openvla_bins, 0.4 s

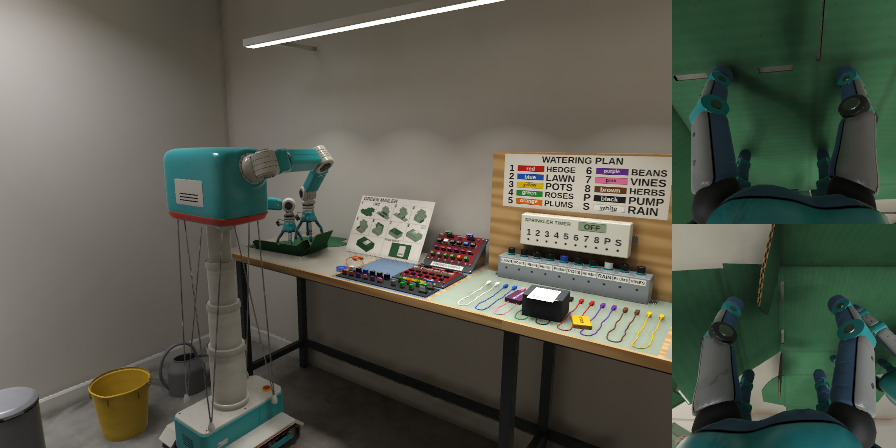R -132 59 2365, 2 98 19, -17 -19 97, 115, tips 0 -63 127, 66 0 125, 0 66 125, -66 0 125. L -238 111 2501, 2 98 20, -8 -19 98, 126, tips 0 73 123, 73 0 123, 0 -73 123, -73 0 123. Base. Camera 1454, -2 -98 -20

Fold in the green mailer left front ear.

122 123 128 127 128 129 255 128 127 127 128 128 128 128 128 128 128 128 128 128 124 127 128 128 128 237 128 128 128 128 128 128 128 128 128 128 128 128 128 128 128
